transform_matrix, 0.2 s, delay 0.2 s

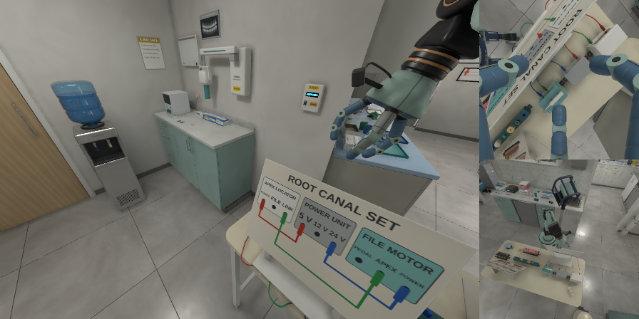R 396 -5 1361, 7 34 -94, 89 -45 -9, 69, tips 0 -43 146, 37 21 145, -37 21 145. Base. Camera 63 217 1521, 85 7 -52, 8 -100 0
matrix: 0.450 0.890 0.070 0.396 0.829 -0.446 0.339 -0.005 0.333 -0.094 -0.938 1.361; gripper: 0.069; thumb: 0.000 -0.043 0.146; index: 0.037 0.021 0.145; middle: -0.037 0.021 0.145
base: 0.000 0.000 0.000

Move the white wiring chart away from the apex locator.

matrix: 0.443 0.894 0.073 0.397 0.832 -0.440 0.338 -0.002 0.335 -0.089 -0.938 1.365; gripper: 0.070
